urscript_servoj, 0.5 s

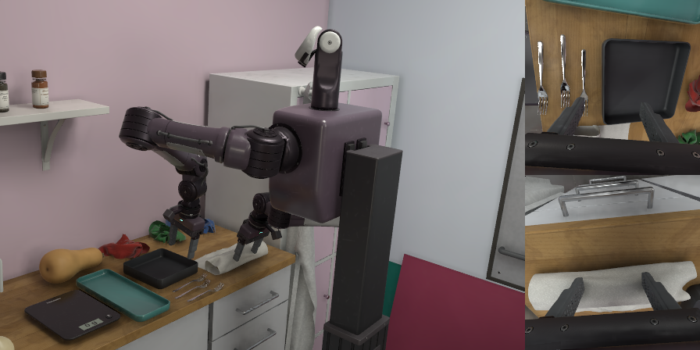R joints -6 18 -49 116 62 -80 -11, 376 -97 929, 34 0 -94, 0 100 0, 80. L joints 99 33 -124 112 -57 -15 76, 444 130 992, 21 0 -98, 98 0 21, 76. Torso joints 882. Base. Camera -764 1255 1708, 60 -75 -27, -77 -64 6
servoj([-0.1107, 0.3184, -0.8512, 2.0234, 1.0878, -1.3961, -0.1959]) # right
rq_move(70) # right
servoj([1.7357, 0.5705, -2.1653, 1.9576, -0.9952, -0.2564, 1.3194]) # left
rq_move(78) # left
set_torso([0.882])
set_base([0.000, 0.000, 0.0000])

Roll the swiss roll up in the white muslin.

servoj([-0.0653, 0.2976, -0.8249, 2.0018, 1.0704, -1.4363, -0.2077]) # right
servoj([1.7364, 0.5707, -2.1649, 1.9582, -0.9961, -0.2556, 1.3197]) # left
set_base([0.000, 0.000, 0.0001])
